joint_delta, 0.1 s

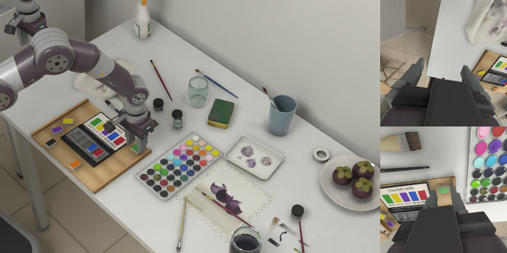R joints 30 43 9 89 0 39 -28, 453 -413 41, 0 1 -100, -4 -100 -1, 36. L joints -21 24 22 79 0 55 21, 477 26 147, 0 0 -100, 0 -100 0, 94. Torso joints 596. Base. Camera -373 -1198 1385, 54 39 -74, 62 -78 4

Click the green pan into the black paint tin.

R499506505500495486505500
